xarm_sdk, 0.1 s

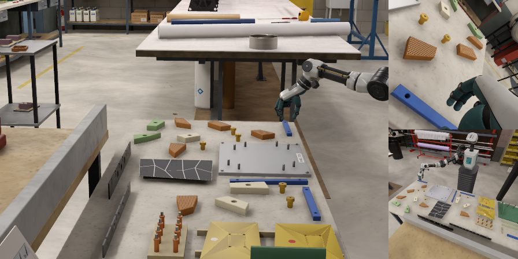R 547 -652 840, 1 -15 -99, 100 8 0, 33, tips 15 22 124, 24 70 125, 6 71 125, -10 40 66, -21 39 60. Base. Camera 630 1881 1473, 11 -96 -27, -99 -12 1
arm.set_servo_cartesian([546.6, -652.2, 839.7, -179.8, 8.7, 94.8])
arm.set_gripper_position(292)
arm.move_thumb(15.1, 22.3, 124.4)
arm.move_index(23.8, 70.2, 125.4)
arm.move_middle(6.0, 70.5, 125.4)
arm.move_ring(-10.1, 40.0, 66.0)
arm.move_little(-21.2, 39.0, 59.8)
base.move(0.0, 0.0, 0.0)

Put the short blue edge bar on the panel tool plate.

arm.set_servo_cartesian([548.6, -652.0, 819.1, -179.8, 8.7, 94.8])
arm.set_gripper_position(286)
arm.move_thumb(15.1, 23.0, 124.4)
arm.move_index(23.8, 70.1, 125.4)
arm.move_middle(6.0, 70.3, 125.4)
arm.move_ring(-10.1, 40.0, 65.5)
arm.move_little(-20.9, 39.0, 59.9)
